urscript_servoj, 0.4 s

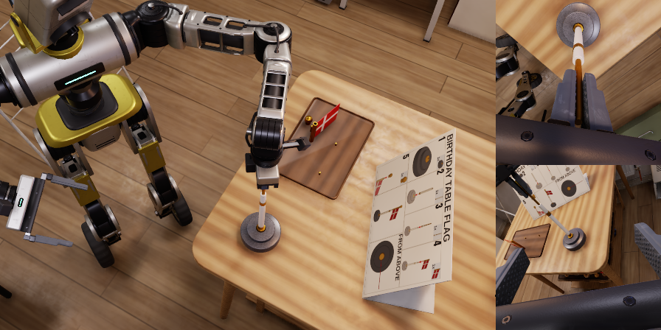R joints 29 74 -17 136 -87 43 15, 400 -146 408, 52 75 -40, 70 -65 -30, 110. L joints 94 47 -84 86 -88 99 102, 499 264 319, 0 -1 -100, 89 -45 0, 7. Torso joints 460. Camera 982 -79 1434, -42 26 -87, 51 86 1
servoj([0.5111, 1.2843, -0.2905, 2.3752, -1.5135, 0.7560, 0.2683]) # right
rq_move(0) # right
servoj([1.6406, 0.8266, -1.4659, 1.4992, -1.5303, 1.7262, 1.7828]) # left
rq_move(238) # left
set_torso([0.460])

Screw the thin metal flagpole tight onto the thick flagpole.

servoj([0.5078, 1.2847, -0.2913, 2.3753, -1.5151, 0.7533, 0.2667]) # right
servoj([1.6427, 0.8295, -1.4722, 1.5016, -1.5281, 1.7178, 0.8100]) # left
rq_move(254) # left
set_torso([0.461])
